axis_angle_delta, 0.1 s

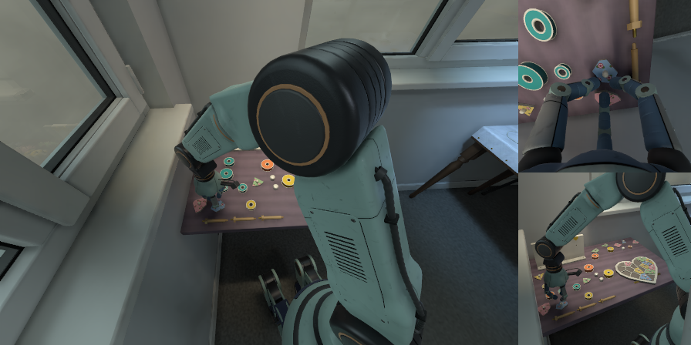R 401 227 67, 1 0 -100, -50 86 0, 18, tips 0 -17 146, 15 9 147, -15 8 146. Base. Camera 52 184 632, 57 -21 -79, -35 -94 0

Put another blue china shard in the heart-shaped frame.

position: -0.1 -0.1 -2.0; rotation: -0.53 0.85 -0.03 0.1; gripper: 1.8; thumb: 0.0 0.0 0.0; index: 0.0 0.0 0.0; middle: 0.0 0.0 0.0
